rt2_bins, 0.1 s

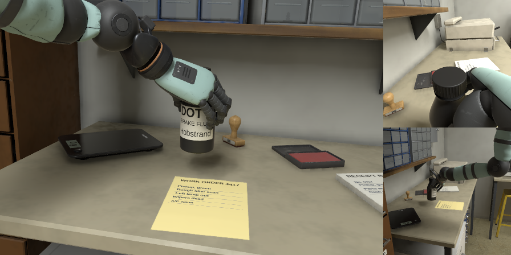R 531 63 1034, 54 38 -76, 57 -82 0, 54, tips 15 13 124, 23 79 125, 5 84 125, -14 83 121, -34 75 109. Base. Camera 45 -416 1170, 68 69 -25, 72 -69 4

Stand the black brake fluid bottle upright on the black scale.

0 123 145 129 128 128 136 151 128 128 128 128 128 128 128 128 128 128 128 128 128 128 128 128 128 128
